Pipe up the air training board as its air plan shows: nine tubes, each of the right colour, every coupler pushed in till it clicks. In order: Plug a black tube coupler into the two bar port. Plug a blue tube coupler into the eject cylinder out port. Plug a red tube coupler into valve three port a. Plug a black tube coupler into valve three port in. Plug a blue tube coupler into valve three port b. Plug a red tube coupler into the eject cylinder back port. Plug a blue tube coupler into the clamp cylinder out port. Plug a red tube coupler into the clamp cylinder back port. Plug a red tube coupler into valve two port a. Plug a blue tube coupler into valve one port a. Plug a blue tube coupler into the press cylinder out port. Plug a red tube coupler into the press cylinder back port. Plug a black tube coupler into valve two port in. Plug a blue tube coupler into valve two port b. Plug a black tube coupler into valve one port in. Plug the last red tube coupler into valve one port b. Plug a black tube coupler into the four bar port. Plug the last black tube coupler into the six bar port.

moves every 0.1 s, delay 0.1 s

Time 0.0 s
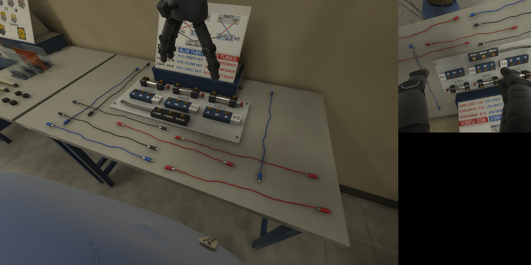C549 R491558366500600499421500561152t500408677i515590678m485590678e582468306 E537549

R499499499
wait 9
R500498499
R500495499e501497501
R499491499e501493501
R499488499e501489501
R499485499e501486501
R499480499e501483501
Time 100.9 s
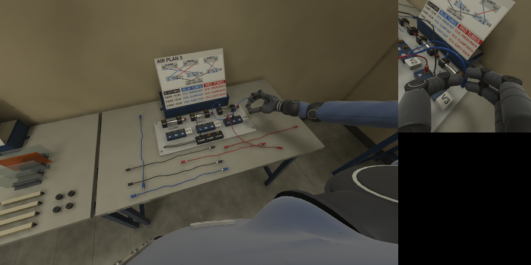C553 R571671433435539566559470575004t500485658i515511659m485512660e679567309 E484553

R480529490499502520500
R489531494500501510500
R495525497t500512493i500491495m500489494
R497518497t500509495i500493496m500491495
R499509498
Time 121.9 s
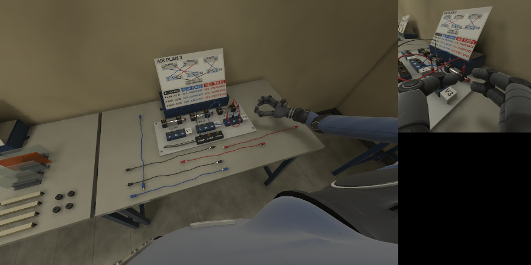C553 R587677434418518554554497584025t500476659i515523660m485523660e677582305 E484553

hold
hold
R499489499
R499477498
R495467491
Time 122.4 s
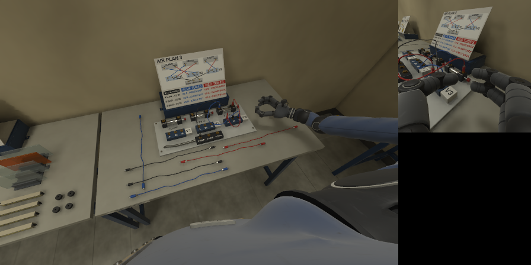C553 R587676433418518554554497584025t500476659i515523660m485523660e678581305 E484553

R489461482
R476468471501500499500
R461482461502499497500
R448492462504498494500
R442496471506498490500
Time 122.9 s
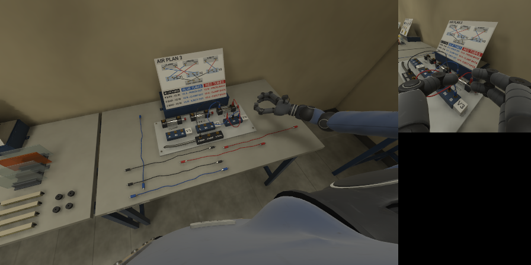C553 R577661422418519554554494584025t500476659i515523660m485523660e682566300 E484553

R437497479507497486500
R434497484508495483500
R434497487510494480500
R434497491511493477500e487525520
R433497493511490474500e482528528
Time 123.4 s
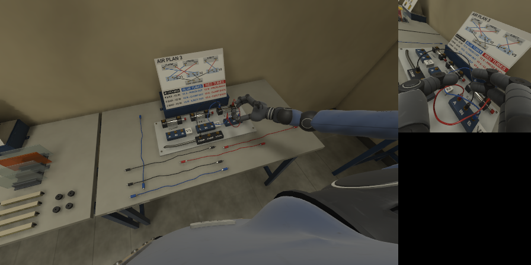C553 R543661411422533553544468584025t500476659i515523660m485523660e680572304 E484553

R433497495511489473500e475534535
R435498496511487473500e468537541
R437498498511486473500e460535548
R441499500510485474500
R444500500508485475500
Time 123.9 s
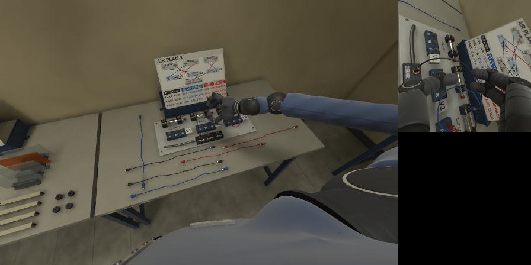C553 R508661409433557548502437578025t500476659i515523660m485523660e665592324 E484553

R447500501507485476500
R449499502506485477500e438510559
R451501502505484478500e433502558
R452502502504484479500e430497554
R451502503503484480500e426494551
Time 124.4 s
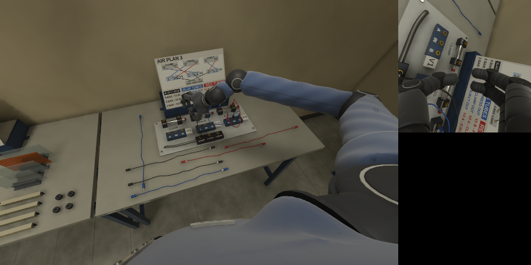C553 R480663410448576540452436560025t500476659i515523660m485523660e632601354 E484553

R450503504503483480500e422490547
R449506505502482480500e420488542
R449507507501482482500e419486535
R449508507500483483500e420484529
R449509509500483484500e420484523
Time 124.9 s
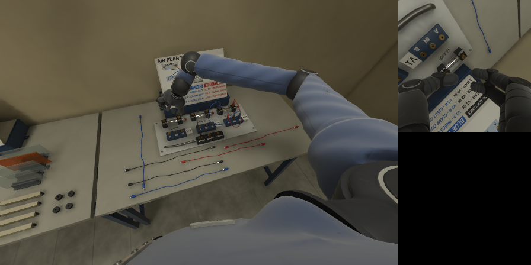C553 R454666413465589530417456533025t500476659i515523660m485523660e592596378 E484553

R449511510499483485500
R449514511499483486500e422475514
R450517513499484487500e423458513
R451518516499486489500e423464506
R453521519499488491500
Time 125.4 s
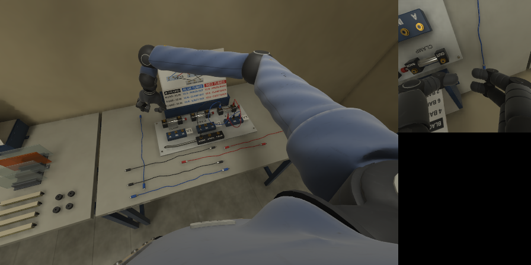C553 R427674419482596520402481503025t500476659i515523660m485523660e549582387 E484553

R455526519499490493500
R460530519499492495500
R464532518499494497500
R472532516500497499500
R480531512501499500500
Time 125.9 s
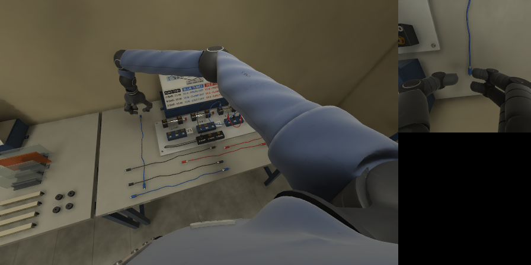C553 R404689430492599514401494485025t500476659i515523660m485523660e511580381 E484553

R489527507
R495521503
R499514501
hold
hold
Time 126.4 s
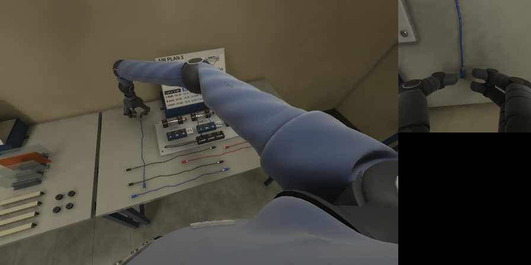C553 R398702434493599514401495484025t500476659i515523660m485523660e498586375 E484553

R499499498501500500500
R499500498
R500502498500499500500
R501504499500498500500
R501505499501497500500
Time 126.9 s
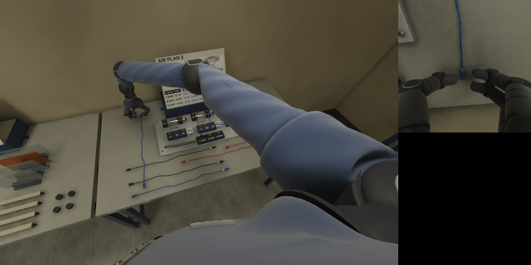C553 R398703434492599514402495483025t500476659i515523660m485523660e499587375 E484553

R501504498501497500500
R501504498500497500500
R501504498500498500500
R500504498
R500504498
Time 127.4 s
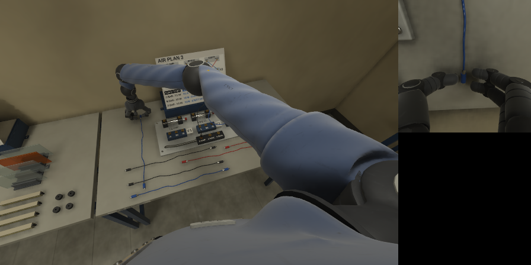C553 R399706434491599514403495478025t500476659i515523660m485523660e499588374 E484553

R500504498
R500504498
R499504498
R499504498
R500504498
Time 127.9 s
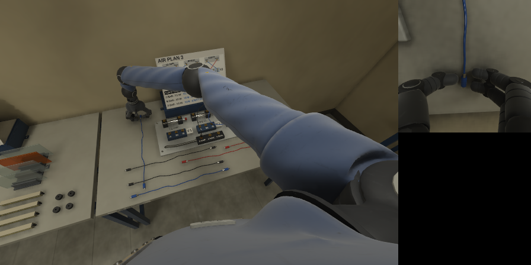C553 R399709434491599514403495478025t500476659i515523660m485523660e499590374 E484553

R500498498i500500501
hold
Ri500500501
hold
hold
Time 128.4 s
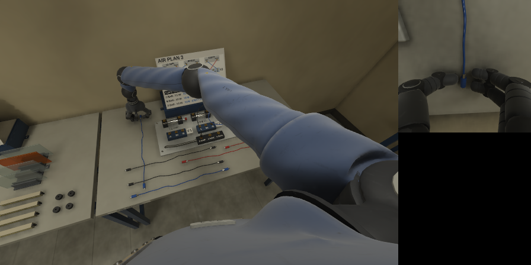C553 R399709434491599514403495478025t500476659i515522660m485523660e499590373 E484553

hold
R500499499t500505500i500495500m500495500
hold
Rt500505500i500495500
Rt500503500i500496500m500495500
Rt500503500i500496501
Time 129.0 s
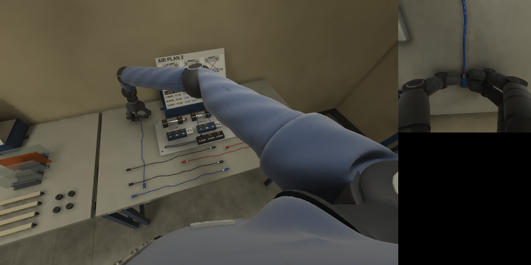C553 R399709434491599514403495478014t500481659i515517659m485518660e499590374 E484553

Rt500503500i500496501m500495501
Rt500504500i500496501m500495501
Rt500504500i500495500m500495500
Rt500501499i500495500m500499499
R500500498t500499499i500495500m500500499
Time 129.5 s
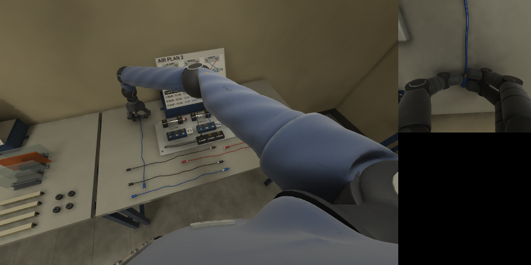C553 R399709434491599514403495478005t500485659i515512660m485512661e499590374 E484553

R500501498t500503498i500498499m500496498
hold
hold
R500501499t500504498i500499499
Rt500505498i500498499m500495498
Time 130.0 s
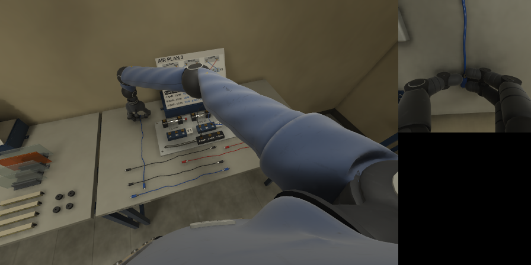C553 R399709434491599514403495478004t500485658i515510659m485512660e498590374 E484553

hold
hold
Rt500506497i500497498m500494497
hold
hold
R500501498t500507496i500496498m500493497
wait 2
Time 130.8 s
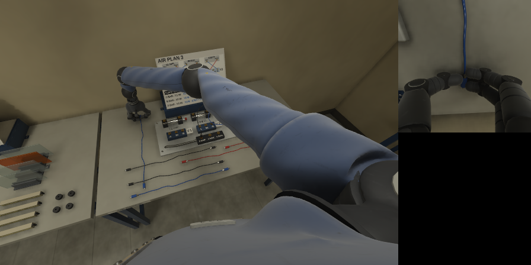C553 R399709434491599515403495478004t500485658i515510659m485512660e498590374 E484553

R501489497t500508496i500494498m500492497
R502478494
R505467490501499503500t500510495i500493497m500491496
R508462485502499507500
R510465484503501512500t500511494i500492496m500490495
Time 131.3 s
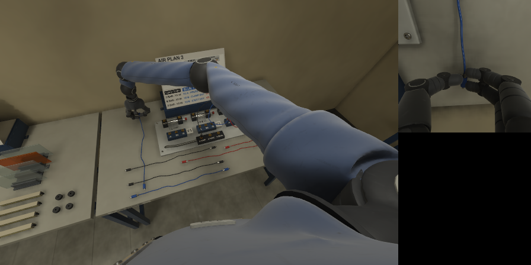C553 R401699431488598516403492477003t500485659i515510660m485512661e506587377 E484553

R510473484503503516500
R510477484503504518500t500512493m500488494
R509477484502504519500t500513492i500491495e567514505
R509479483500507522500
R510480484499510526500t500514492i500490495m500487493
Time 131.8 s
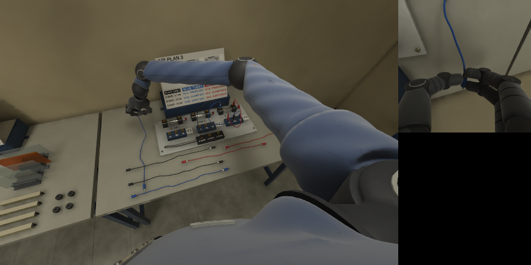C553 R405685423461589523408464483003t500485659i515509660m485512661e542590385 E484553

R513481483497512529500
R515480482494513532500t500515491i500490494m500486492e578544474
R516481481491514534500e574548466
R515482481488514534500e565550460
R516484482486513533500e555548457
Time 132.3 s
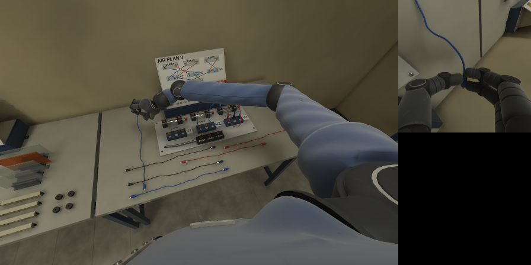C553 R411674414426561530439421510003t500486660i515509660m485512661e581610375 E484553

R517485483483512533500e547545456
R519486483480510532500e540541456
R521488483478509529500e534536458
R524489484474509526500e531530461
R527490485471508523500e530522465
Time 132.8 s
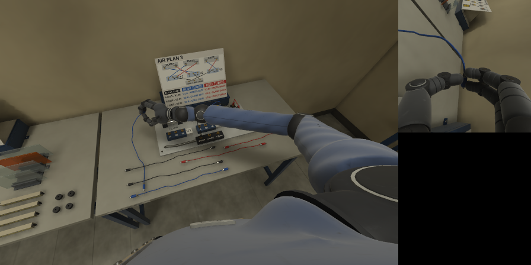C553 R421665405409527531492415551003t500486660i515509660m485512661e604631354 E484553

R530494488469507519500
R533500493467507515500
R532507505466507513500
R527515518467506513500
R519523529471506511500e503505492
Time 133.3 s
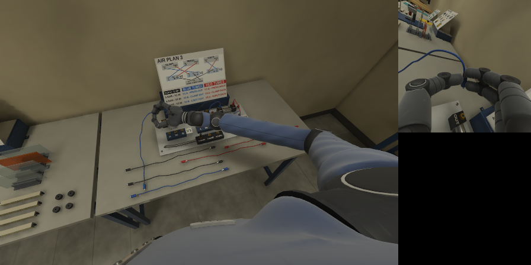C553 R437665404407519531522462590003t500486660i515509660m485512661e619638339 E484553

R510527533477505508500
R503528530485503505500
R500528520492502502500
R499523512t500514491i500491495m500487493
R500518505500501500500t500513492i500492495
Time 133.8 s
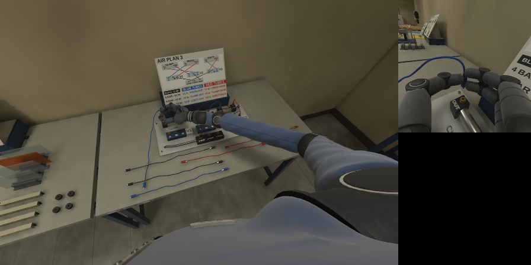C553 R442680419407518531531495595003t500486660i515509660m485512661e615642336 E484553

R500511501t500511493i500493496m500489494
hold
hold
hold
hold
R499499499
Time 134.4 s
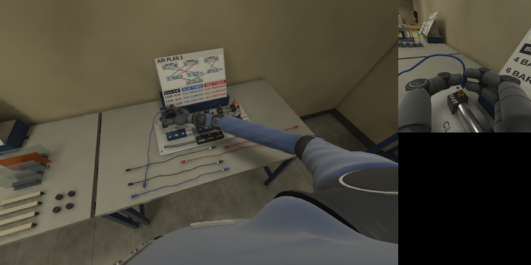C553 R442685420407518531531495595003t500486660i515509660m485512661e613645335 E484553

hold
hold
hold
hold
R499500499
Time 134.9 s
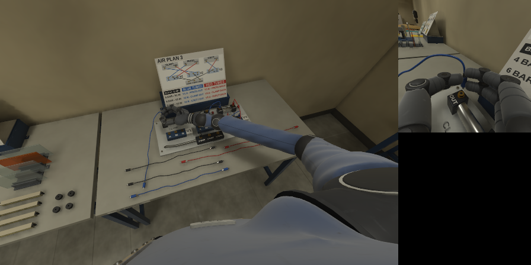C553 R442685420407518531531495595003t500486660i515509660m485512661e613645335 E484553

R498502499
R498503498499500500500
R499503498
R499504498499500500500
R499504497e499500501
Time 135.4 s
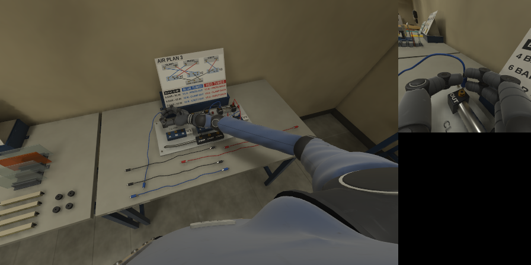C553 R441687420407518531531496595003t500486660i515509660m485512661e612645335 E484553

R499504498e499500501
R499504499e498501500
R499504499e498501500
R499504499
R499505498
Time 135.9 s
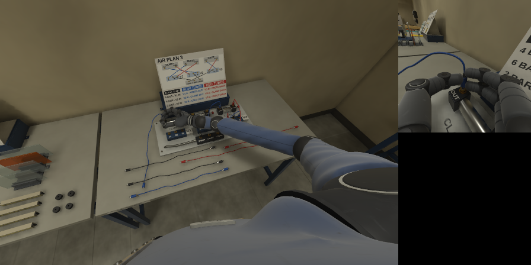C553 R441690420407518531531497595003t500486659i515509660m485512661e612646335 E484553

R500505498t500513492i500491495m500488494
R500506499t500514491i500490494m500487493
R499508499t500515490m500486492
R499509498
R500511498i500489494
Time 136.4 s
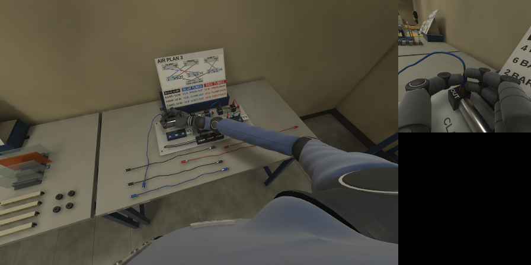C553 R441691420407518531531496595003t500486659i515509660m485512661e611647336 E484553

R499510498
R499499499500500500500
hold
R499499499
hold
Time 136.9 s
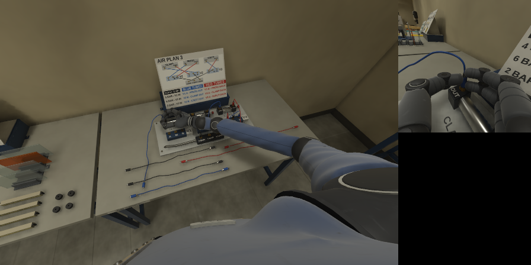C553 R441691420407518531531497595003t500486659i515509660m485512661e611647335 E484553

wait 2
Ri500490494
R499499498t500509493i500495496m500492495
Rt500498498i500505498m500502497
Rt500491501i500512500m500510499
Rt500490500i500513501m500511500
Rm500509501
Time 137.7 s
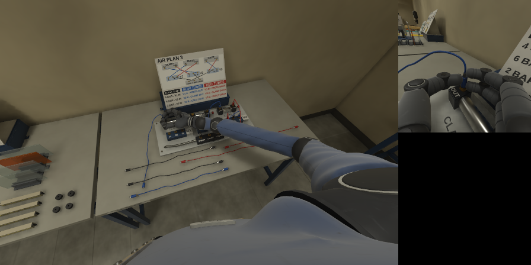C553 R441692420407518531531497595009t500483658i515514659m485515659e611647334 E484553

Rm500503500
Ri500501500
hold
Rt500501500
R501498499t500501500
R510497495
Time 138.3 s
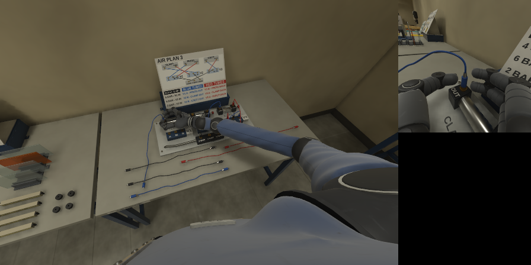C553 R441691419407518531531496595025t500476658i515523660m485523660e611647334 E484553

R521495491
R532491488
R540487486500500500500e538482488
R548484483e545477485
R551480482e548473483
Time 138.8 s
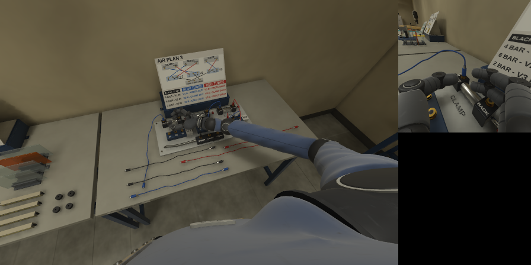C553 R457688414407518532532497595024t500476658i515523660m485523660e624642329 E484553

R543467484
R536455488501499500500
R541463487503499499500
R551477485505498499500
R558487484507498499500e543458479
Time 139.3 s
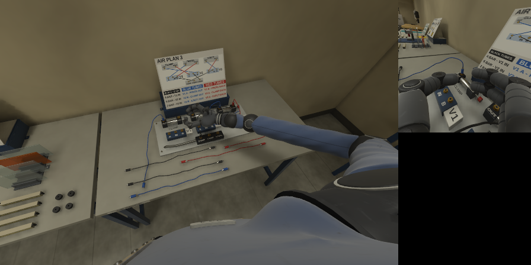C553 R482671406407519532531494595024t500476658i515523660m485523660e648625321 E484553

R560494484508498498500
R560497484510497497500
R559498484511497496500
R560498484510498492500
R559498484509498486500
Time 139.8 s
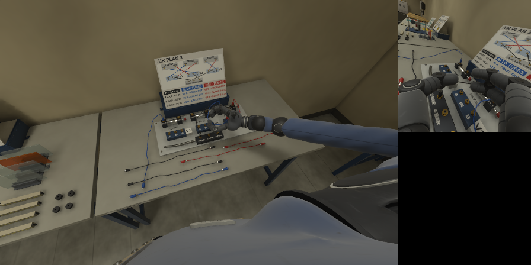C553 R515669398407521532527476593024t500476658i515523660m485523660e669601309 E484553

R557498484507499477500
R555499485504500470500
R552500486500499466500
R549501486498499464500
R544503488496500465500
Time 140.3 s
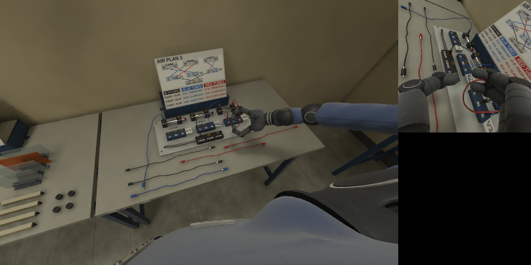C553 R546670391427560533508460591024t500476658i515523660m485523660e682566302 E484553

R540505489495500466500
R538506490494500468500
R536509491493500470500
R536512491493500470500
R538518491492501470500
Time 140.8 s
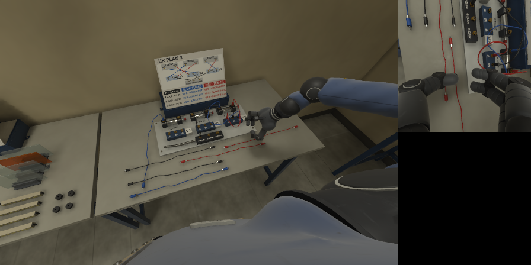C553 R569675385471592526487470594024t500476658i515523660m485523660e681563304 E484553

R541527490492503470500
R536533491493503475500e477537531
R527535493495502483500e482517525
R518533494497502489500e490506517
R511530495
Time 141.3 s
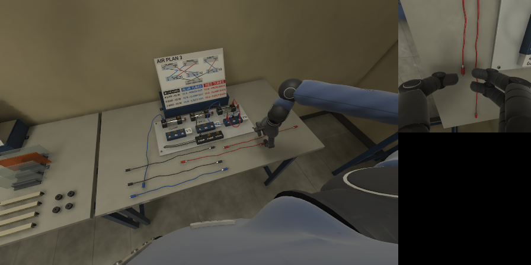C553 R589692380510598515481487597024t500476658i515523660m485523660e672580317 E484553

R505524497
R502518498
R500509499
hold
R499499499
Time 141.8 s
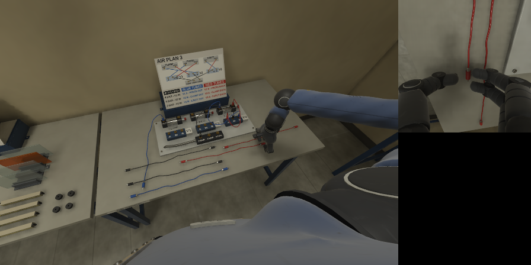C553 R591702379513598514482488598024t500476658i515523660m485523660e670583319 E484553

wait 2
R500500500500498500500
R500502501500497500500
R499503501500495500500
R499503502501494500500
R500502503501493500500
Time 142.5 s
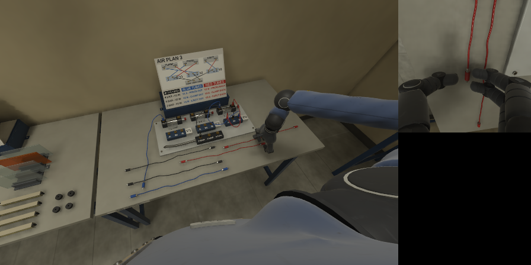C553 R591704380513598515477489597024t500476658i515523660m485523660e671584319 E484553

R500502502500492500500
R499502502500493500500
R499503502501494500500
R500503501501496500500
R500503500500498500500
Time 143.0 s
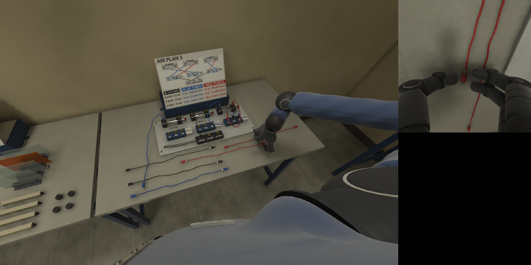C553 R592706382511598517465488593024t500476658i515523660m485523660e671583317 E484553

R499504499500499500500
R499504499
R499504499
R499504499
R499504499
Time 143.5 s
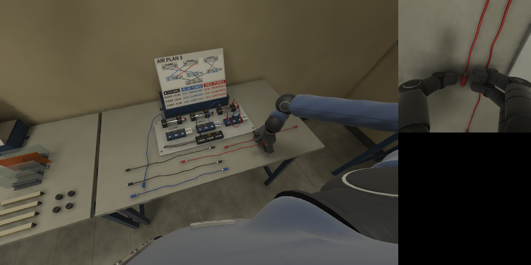C553 R592709382510598517463488592024t500476658i515523660m485523660e671584317 E484553

R499498499t500499501
hold
hold
hold
hold
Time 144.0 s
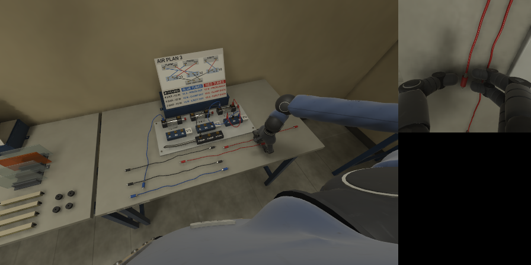C553 R592709382510598517463488592024t500476658i515523660m485523660e671585317 E484553

hold
R499498499t500499501
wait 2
Rt500504500i500496500m500496500
Rt500505500i500495500m500495500
Ri500495500m500495500
Rt500503500i500495500m500495500
Rt500503500i500495500m500495500
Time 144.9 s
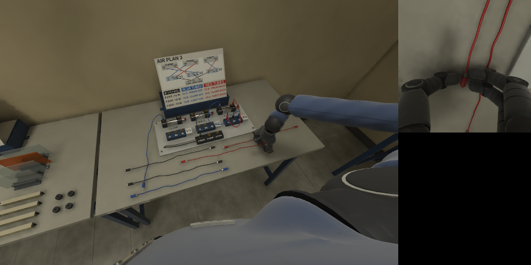C553 R592709382510598517463488592016t500480659i515518660m485518660e671584317 E484553

Rt500503500i500495500m500495500
R499498498t500504500i500495500m500495500
Rt500504500i500495500m500495500
Rt500504500i500495500m500495500
R499499499t500500499i500499499m500499499
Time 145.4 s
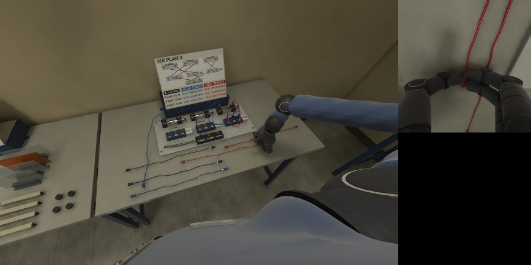C553 R592709382510598517463488592005t500484659i515512660m485512660e671584317 E484553

R499500499t500506496i500495497m500495497
R499501499t500511493i500491495m500490495
Rt500515491i500488493m500487493
Ri500489494
hold
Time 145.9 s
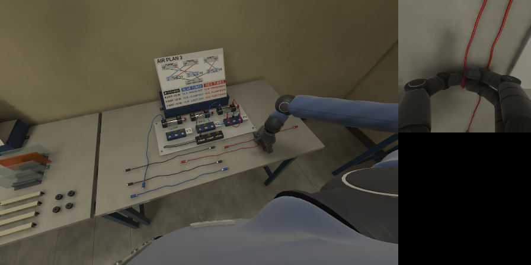C553 R591709382510598517463488592003t500485659i515509659m485512661e671585317 E484553

R499500499
R499501499
hold
hold
R499500499
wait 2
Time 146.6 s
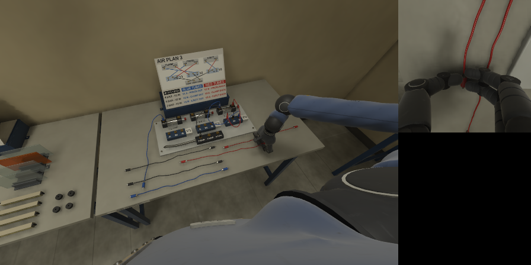C553 R591709382510598517463488592003t500485659i515509659m485512661e671585318 E484553

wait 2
R498488499
R496477500
R491465502500500501500
R484458503501501502500
R474453507502502505500
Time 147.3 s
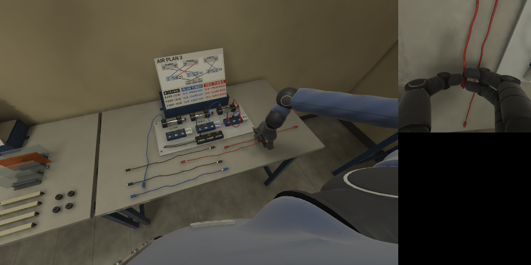C553 R589698383509598518463487592003t500485659i515509659m485512661e671582318 E484553

R464453511502503509500
R456458514503505513500
R451465516504506517500
R447473517504507521500
R445478518504507524500
